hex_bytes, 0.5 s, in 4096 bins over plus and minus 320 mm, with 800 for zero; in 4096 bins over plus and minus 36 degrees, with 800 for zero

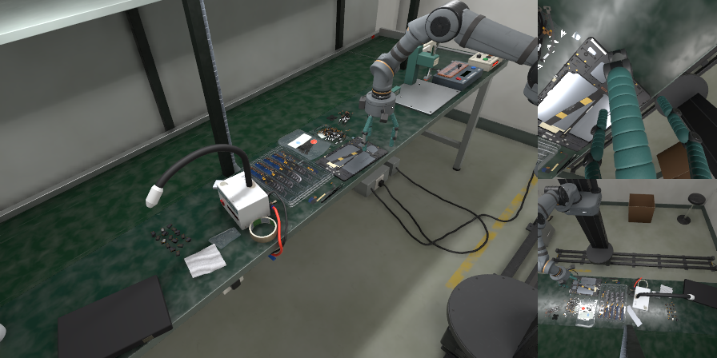R 340 788 1090, 0 100 -1, 79 0 62, 106. Base. Camera 820, -6 65 76, 100 9 0

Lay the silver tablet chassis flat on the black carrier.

80A8088238008008002C0800800800
